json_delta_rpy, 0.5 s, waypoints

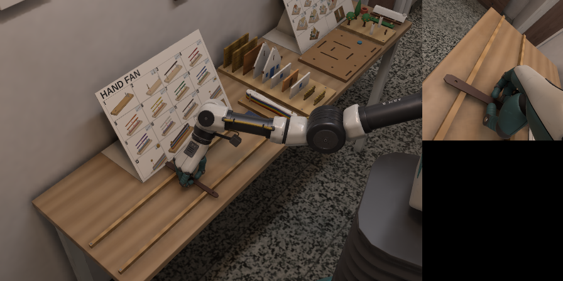R 624 13 792, -1 -1 -100, 31 95 -1, 3, tips 17 32 106, 18 58 107, 6 43 73, -10 40 65, -21 39 59. Base. Camera 204 787 1866, 30 -63 -72, -91 -42 0

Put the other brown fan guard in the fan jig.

{"arm": {"position": {"x": 0.0, "y": 0.0, "z": 6.0}, "rotation": {"roll": 0.2, "pitch": -0.5, "yaw": 0.5}, "grip": 0.00, "thumb": {"thumb_x": 0.0, "thumb_y": 2.3, "thumb_z": -0.6}, "index": {"index_x": -0.2, "index_y": -1.1, "index_z": -0.8}, "middle": {"middle_x": 0.0, "middle_y": 0.0, "middle_z": -3.6}, "ring": {"ring_x": 0.0, "ring_y": 1.0, "ring_z": -3.8}, "little": {"little_x": -0.1, "little_y": 1.0, "little_z": -3.2}}}
